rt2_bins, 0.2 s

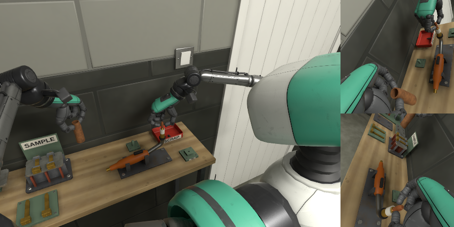R 517 67 152, 0 -2 -100, 38 92 -2, 5, tips 18 32 107, 18 62 108, 6 43 74, -10 40 65, -22 39 59. L 527 351 243, 0 0 -100, -70 72 0, 8, tips 18 -31 108, 18 -63 110, 6 -45 63, -10 -43 56, -22 -42 51. Base. Camera -53 342 639, 73 -39 -56, -47 -88 1

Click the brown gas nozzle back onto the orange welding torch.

0 128 129 129 128 128 208 255 128 130 128 128 126 128 128 128 128 128 128 129 128 128 128 128 128 128 128 128 128 255 128 128 128 128 128 128 128 128 128 128 128 128 128 128 128 128 128 128
